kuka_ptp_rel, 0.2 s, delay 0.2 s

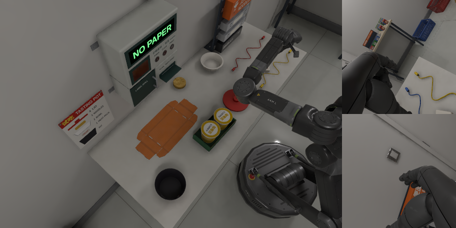R joints 110 38 -55 115 -136 86 -24, 508 -95 623, 69 72 2, 71 -68 -18, 96, tips 15 -12 123, 21 106 124, 4 106 125, -13 107 122, -28 104 102. L joints 76 22 -60 96 82 -60 -28, 498 -70 238, 27 -24 -93, 1 97 -25, 72, tips 15 12 123, 15 -105 124, 6 -43 74, -10 -40 66, -22 -39 60. Torso joints 254. Base. Camera -75 881 1124, 46 -21 -87, -42 -91 0

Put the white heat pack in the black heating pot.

R: PTP_REL {A1 0.06, A2 -0.01, A3 0.01, A4 -0.02, A5 0.03, A6 0.03, A7 -0.01}
L: PTP_REL {A1 1.31, A2 0.00, A3 -5.66, A4 -3.51, A5 6.01, A6 2.99, A7 -12.83}
L: GRIP(71.8)
